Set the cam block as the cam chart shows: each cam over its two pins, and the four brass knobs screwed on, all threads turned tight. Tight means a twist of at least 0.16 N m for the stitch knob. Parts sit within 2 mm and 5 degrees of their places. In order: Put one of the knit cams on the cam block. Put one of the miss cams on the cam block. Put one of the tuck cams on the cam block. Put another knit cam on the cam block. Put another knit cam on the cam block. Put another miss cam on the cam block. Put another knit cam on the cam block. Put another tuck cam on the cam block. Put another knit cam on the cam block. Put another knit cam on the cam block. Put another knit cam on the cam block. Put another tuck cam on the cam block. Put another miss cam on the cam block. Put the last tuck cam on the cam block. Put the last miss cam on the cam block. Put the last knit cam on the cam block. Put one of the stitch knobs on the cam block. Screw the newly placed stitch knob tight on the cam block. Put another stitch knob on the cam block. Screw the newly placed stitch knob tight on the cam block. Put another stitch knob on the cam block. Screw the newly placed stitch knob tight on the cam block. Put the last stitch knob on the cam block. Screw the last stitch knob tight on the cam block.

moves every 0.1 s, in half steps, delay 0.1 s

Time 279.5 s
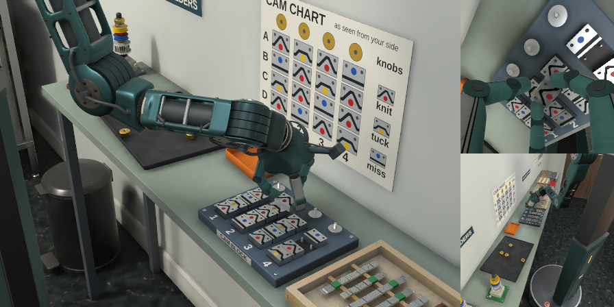C530 R529662486516596523428527436032t500482648i523514651m476514652e448603488

R525526446493520499500
R520524457493516499500
R513518467493512499500
R506510484
hold
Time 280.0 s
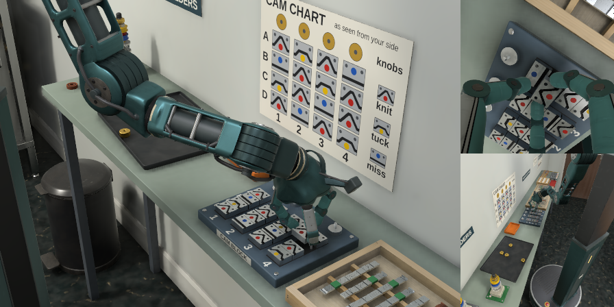C530 R535669473520597515420524446032t500482648i523514651m476514652e452601485

hold
R500498500
R500500500
R499506498500502500500
R497512499
R497516499
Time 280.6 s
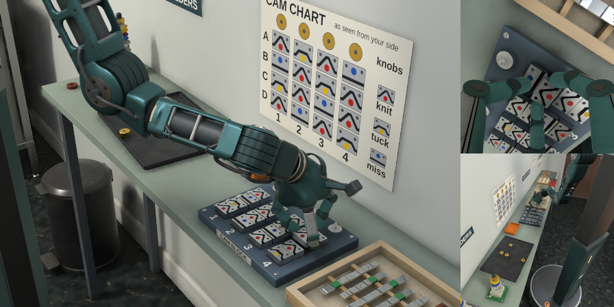C530 R535670473520597514419524446032t500482648i523513651m476514651e452601485

R498518501
R501516502
R501518502501500502500
hold
hold
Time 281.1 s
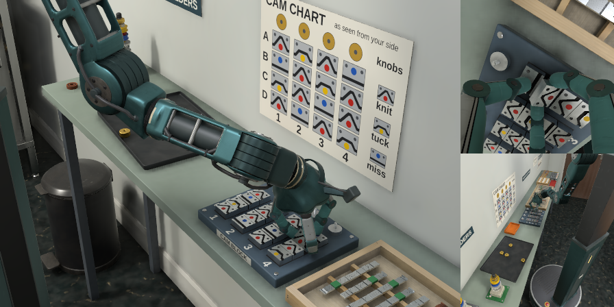C530 R535672473520597514419524446031t500482648i523513651m476514651e453601484

hold
R501506502
R501500502
R501494502
R501488502
hold
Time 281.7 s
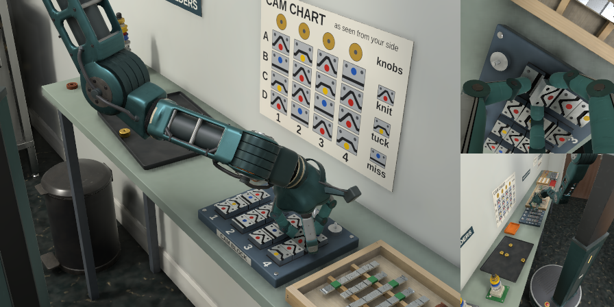C530 R535670473519597514419524446032t500482648i523513651m476514651e453601484

hold
R498498501
hold
hold
R496492511502496499500
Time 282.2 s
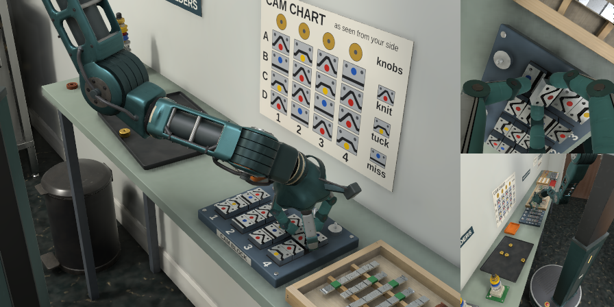C530 R535670473519597515419524446032t500482648i523513651m476514651e452601484

R492482524502492499500
R483476539504486500500
R477474549504482500500
R472472558504480500500
R466474567504478500500
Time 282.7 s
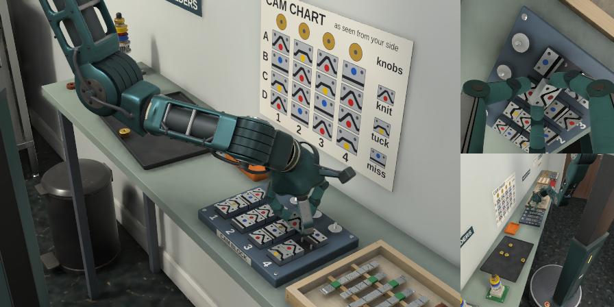C530 R530664484518596520427526437032t500482648i523513651m476514651e447604489

R459478577505474502500
R454482584504470503500
R447486589502468504500
R443490594502468504500
R440494597504466503500
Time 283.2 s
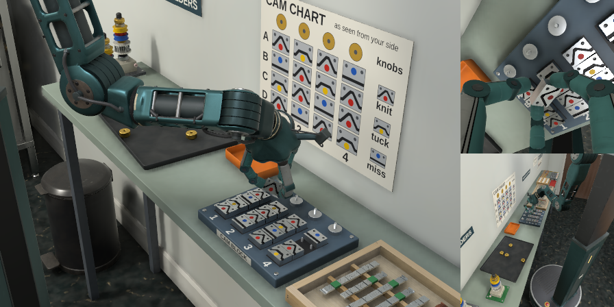C530 R517659507509596525446526420032t500482648i523513651m476514651e438607496

R438496598503464501500
R434498598501464502500
R433500596501464502500
R432504595503464501500
R431506593504464498500
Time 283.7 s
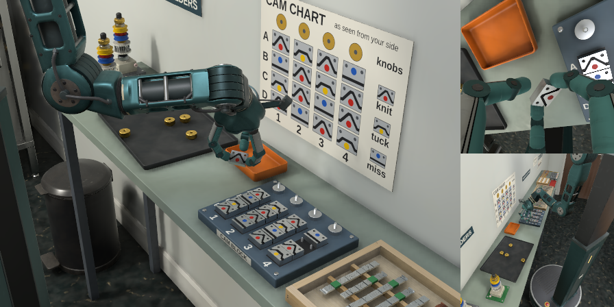C530 R501659530500596527472526408032t500482648i523513651m476514651e429608500

R432508590504466498500
R436510584503468496500
R437514577503468496500
R441518571503470496500
R448522563501476497500
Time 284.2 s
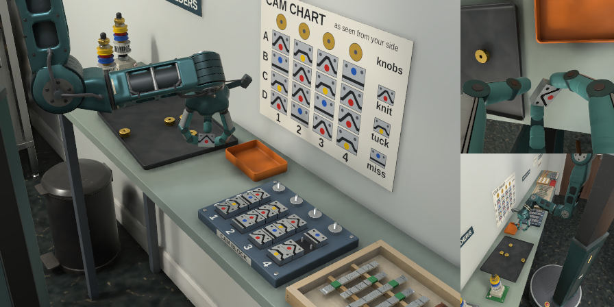C530 R481662555494596527505528404032t500482648i523513651m476514651e424608500

R454526553500480496500
R461526543500482496500
R465526534500486496500
R474522528500488496500
R480518518501492497500
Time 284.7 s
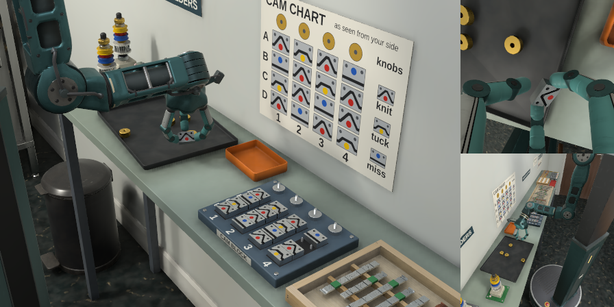C530 R471669566494597525521526406032t500482648i523513651m476514651e423608500

R492508511
R497502504
R500500500500500500500
hold
hold
R500510500
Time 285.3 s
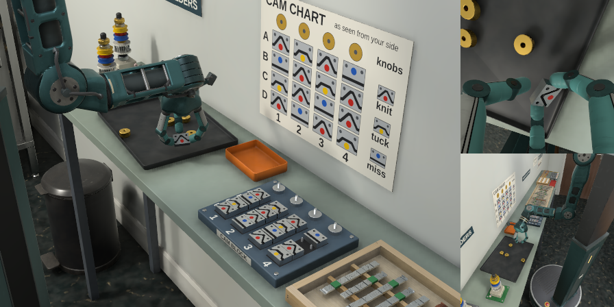C530 R470671568494597525522526406032t500482648i523513651m476514651e423608500

R500522500
R500524500
R500518500
R500510500
hold
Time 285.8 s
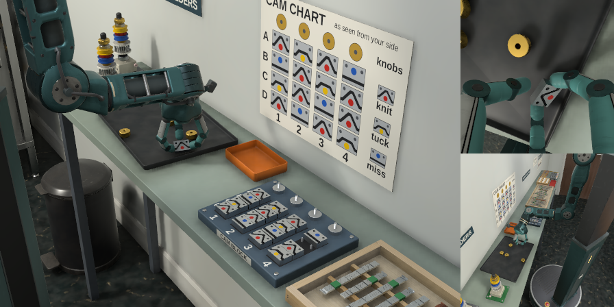C530 R470676568494597525522526406032t500482648i523513651m476514651e424608501

hold
hold
R500498500t500498501i489494496m512493495
Rt500492502i496498498m505497498
R500498500t500485504i504502501m496502501
Rt500485503i507504501m494504501
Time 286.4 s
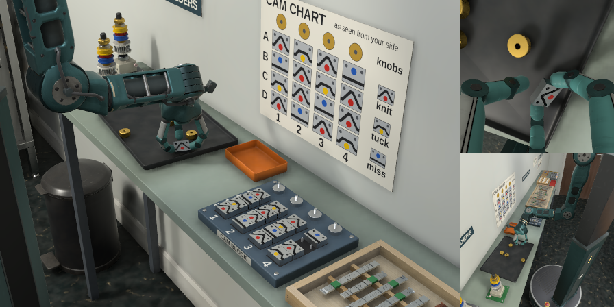C530 R470675568494597526522526406042t500472651i526515652m474515652e424608501

R500496500t500490502i507504501m493504501
Ri505503501
Ri502501500m498501500
hold
hold
R500496500i499500500m501500500
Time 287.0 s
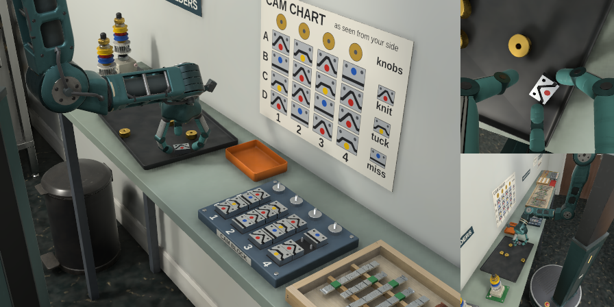C530 R470675568494597525522526406054t500465652i531518652m469518652e424608501

R500490500t500502500i497498500m503498500
R500480500i499499500m502499500
R500476500t500501500i498499500m502499500
R500480500t500502500i498499500m503498500
R500486500500498500500t500501500i499500500m501499500
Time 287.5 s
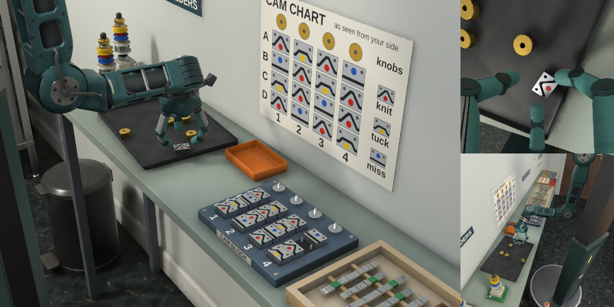C530 R470670568494597525523526406048t500467652i528516652m473516652e423608500

R498494501t500502500i498499500m503499500
Rt500501500i499500500m499500500
R498504501
R500506500
R500504500500498500500
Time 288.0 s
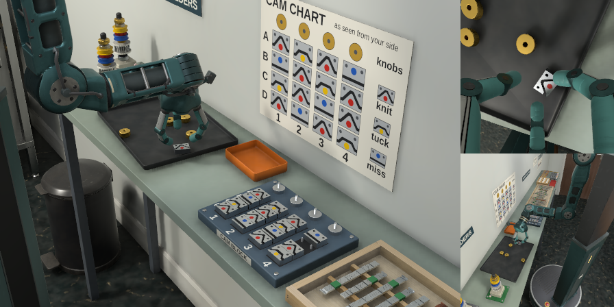C530 R469670568494597525523526406047t500469652i527516652m472516652e423608500

hold
hold
R500504504500504500500
R500508509
R501516506
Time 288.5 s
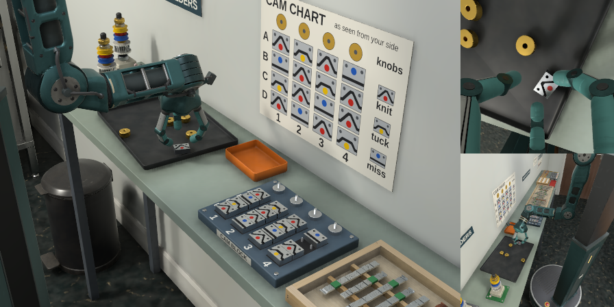C530 R470672569494597525522526406047t500469652i527516652m472516652e424608500

R501520502500502500500
R500520500
R500518500
hold
hold
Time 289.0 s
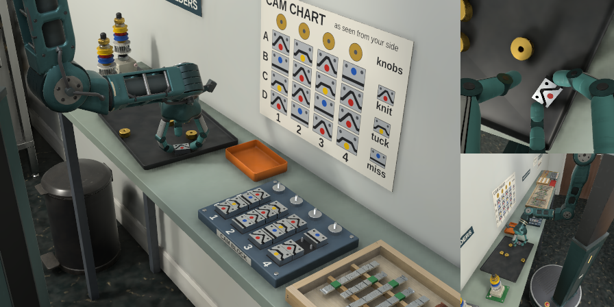C530 R470676569494597525521526406047t500469652i527516652m472516652e424608501

R500500500
hold
Rt500502500i498499500m502499500
Rt500504500i496498500m504498500
R500502500
Rt500499500i499500500m501500500
Rt500502499i496498498m505497498
Rt500506498i491495496m510494496
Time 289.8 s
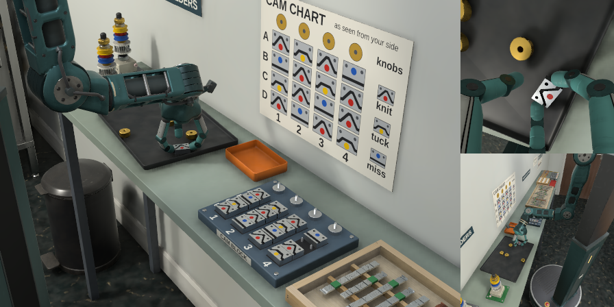C530 R470676569494597525521526406041t500471652i525514652m475515652e424608501

Rt500511496i486492494m515491494
R500492500m514492494
R500480500
R500468500t500501500
R500462500
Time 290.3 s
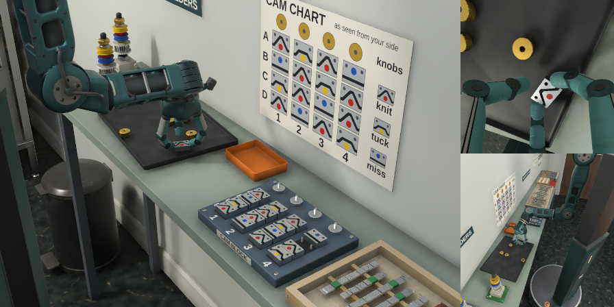C530 R470671569495597525522526406032t500482648i524514651m476514652e424608500

R500474500
hold
hold
hold
R501498497
R507492492501502502500m512493495
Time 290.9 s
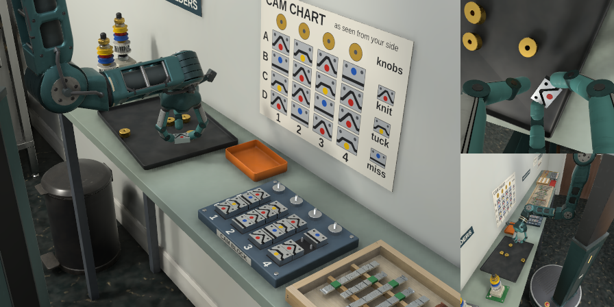C530 R470669569494597525521526406032t500482649i524514651m476514652e423608500

R515484486502506504500
R525478477502510504500
R530474470502512504500i488493495
R536472460502516504500
R544472452502518504500t500499500
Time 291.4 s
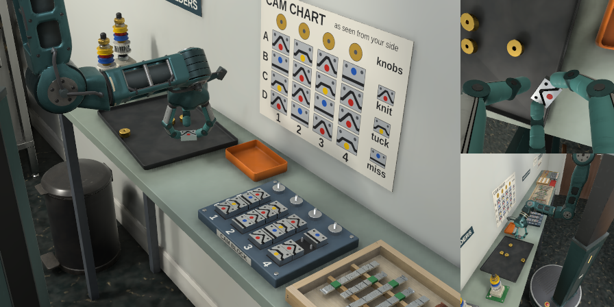C530 R477663562494596528511528405032t500482649i524514651m476514652e423608500

R552476442500522504500
R557478433498526505500
R562482426497528504500t500501500i487493495m513493495
R566486420498530501500
R568490414498532501500
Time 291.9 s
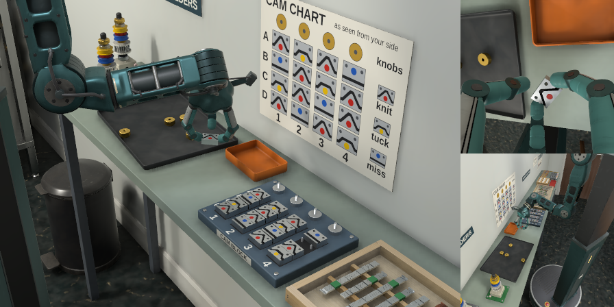C530 R492658544497596529487529405032t500482649i524514651m476514652e426608500

R567494408498534501500
R570496405498536501500
R569498403498536501500t500499500i488493495m512493495
R568500401497534499500
R565504400496534497500
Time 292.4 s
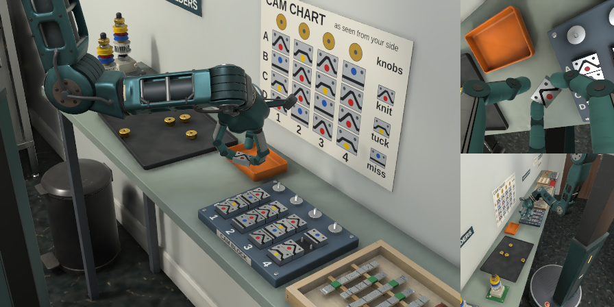C530 R510657518506596529458528414032t500481649i524514651m476514652e435607498

R562506402496534497500
R558510404498532496500t500501500i487493495m513493495
R555514407498530496500
R549516412496530497500
R543520419495528498500
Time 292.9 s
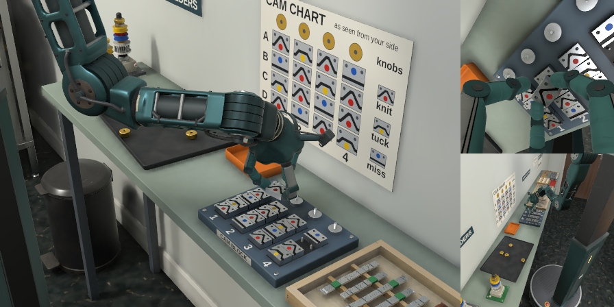C530 R527661490516596524433528431032t500482649i524514651m476514652e444605491

R538524426495526498500t500499500
R531526434493522499500i488493495m512493495
R526526443493520499500
R520524457495516498500
R513520467496512500500t500501500i487493495m513493495
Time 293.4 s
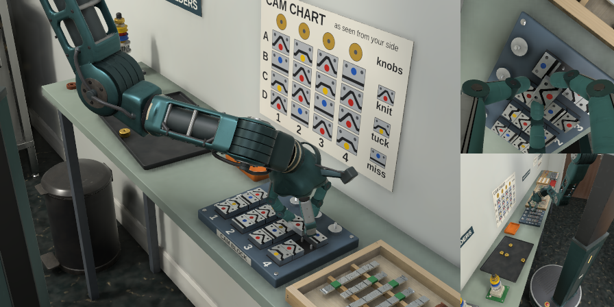C530 R534667476520597516422526443033t500481649i524514651m476514652e451602485

R507510481m513492495
Rm513492494
hold
Rt500499500i488493495m512493495
hold
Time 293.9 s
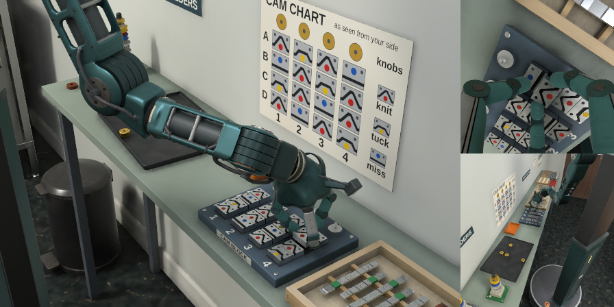C530 R535668473521597515421525444032t500481649i524514652m476514652e452601484

Ri489493495m511494495
R498504501498502501500
R498510501i487493495m512493495
R498516501499502498500t500501500m513492495
R498516501499502498500
R498516501
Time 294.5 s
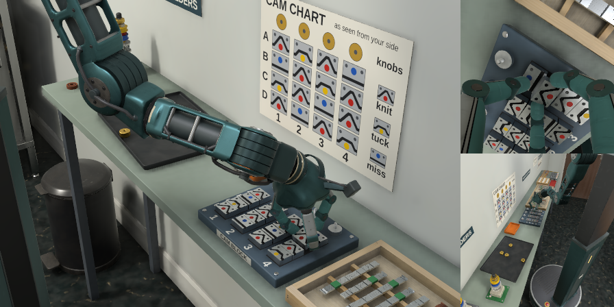C530 R534670473522597513420525445032t500482649i524514651m476514651e452602485

R499520503m513493495
R501516502
R501512502t500499500i488493495m512493495
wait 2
R501506502t500501500i487493495
R501500502m513493495
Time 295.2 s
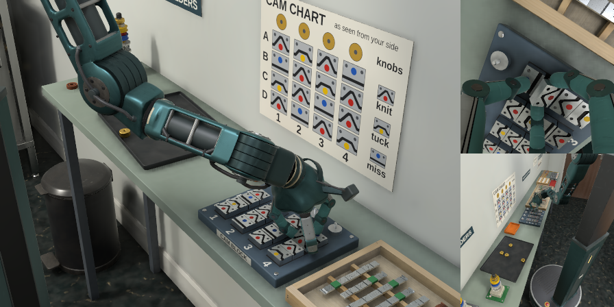C530 R534671473521597513420525445032t500481649i523514651m477514651e452602485

R501494502
R501490502
R499490503
R498494501
hold
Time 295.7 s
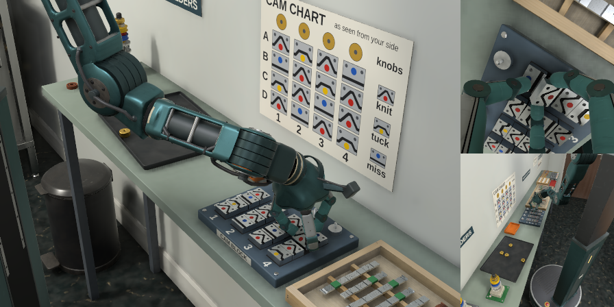C530 R534670473521597513420525445032t500482649i524514651m476514651e451602485

hold
hold
R496492511502496499500
R490484525503490501500
R483476539504486500500
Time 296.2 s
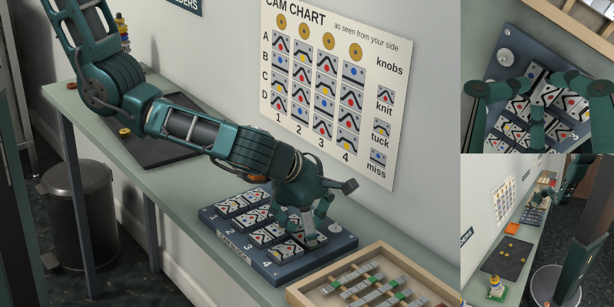C530 R533668476521597515422526443032t500482649i524514651m476514651e450602486

R479472548504484500500
R470472559504480500500
R466474567504476500500
R459478577504472500500
R454482584504470503500
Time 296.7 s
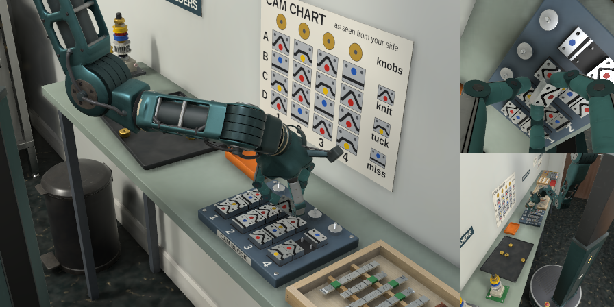C530 R524661494517596523437528428032t500482649i524514651m476514651e443605492

R448486591502470504500t500499500
R446490595502468504500
R440492597502466504500
R437494596501466502500
R434500598501464502500t500501500
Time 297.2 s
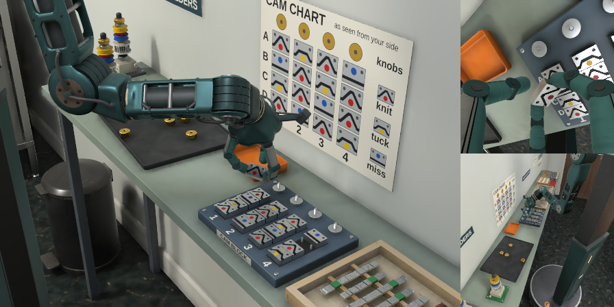C530 R508659520507596526461527412032t500481649i524514651m476514651e433607498

R433502596503464501500
R432504595503464501500
R431506593502464499500
R433510587502464499500
R435512582504466498500
